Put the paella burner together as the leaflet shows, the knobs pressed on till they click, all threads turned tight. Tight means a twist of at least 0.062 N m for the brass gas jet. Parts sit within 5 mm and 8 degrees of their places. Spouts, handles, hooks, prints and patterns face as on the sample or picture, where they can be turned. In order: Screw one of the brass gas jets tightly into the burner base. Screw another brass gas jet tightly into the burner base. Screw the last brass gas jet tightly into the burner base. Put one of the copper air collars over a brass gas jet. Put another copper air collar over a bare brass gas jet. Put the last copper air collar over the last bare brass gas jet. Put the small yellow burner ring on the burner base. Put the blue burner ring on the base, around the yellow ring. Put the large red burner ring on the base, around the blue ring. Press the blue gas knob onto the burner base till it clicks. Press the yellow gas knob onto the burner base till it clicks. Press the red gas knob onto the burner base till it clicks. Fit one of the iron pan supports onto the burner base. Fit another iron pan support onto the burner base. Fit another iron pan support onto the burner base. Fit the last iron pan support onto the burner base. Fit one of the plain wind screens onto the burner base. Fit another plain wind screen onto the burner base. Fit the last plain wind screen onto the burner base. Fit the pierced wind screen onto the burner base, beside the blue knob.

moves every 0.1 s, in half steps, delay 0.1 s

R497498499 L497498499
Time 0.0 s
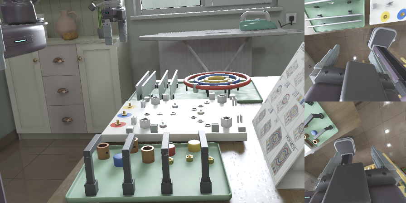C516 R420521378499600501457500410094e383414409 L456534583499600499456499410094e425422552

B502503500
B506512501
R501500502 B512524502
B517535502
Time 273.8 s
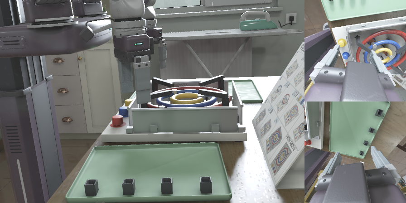C516 R480546425499600501539501408094e466422438 L489551546499600499586500448094e471427556

L536486603504536498500
Re498500501 L533488602504536500500e522490556
Re496500502 L531488603504536500500e522492556
L531486603504534498500
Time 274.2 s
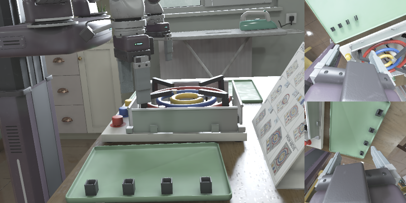C516 R480546425499600501539501408094e466422438 L497549567499600499569500427094e475425569

L528486602504534498500
L526488602504534500500
L522492594503532501500
L518496574503526501500
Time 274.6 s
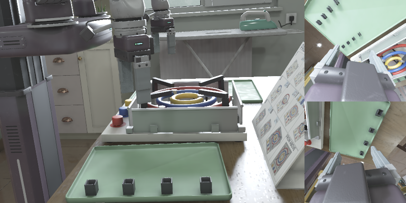C516 R480546425499600500539501408094e466422439 L503546588500600499548499412094e476425581

L512500553503518501500
L505502531503510501500
hold
hold
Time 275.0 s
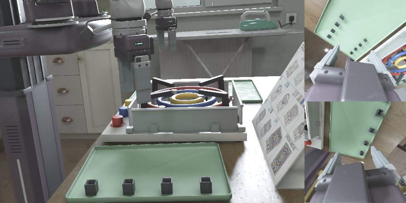C516 R481546425499600500539501408094e466422439 L506546597499600499538500407094e477427585

hold
hold
hold
hold
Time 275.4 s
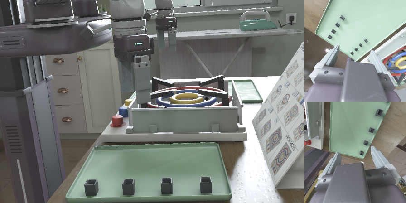C516 R480546425499600500539501408094e466422439 L506546597499600500538500407094e477427585

hold
hold
hold
hold
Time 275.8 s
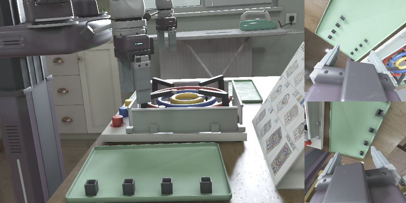C516 R480546425499600500539501408094e466422439 L506546597499600500538500407094e477427585

hold
hold
hold
hold
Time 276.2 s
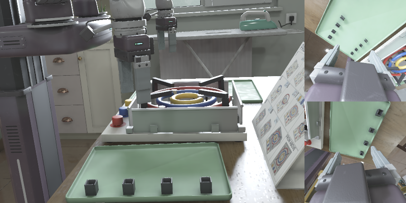C516 R480546425499600500539501408094e466422439 L506546597499600500538500407094e477427585

done
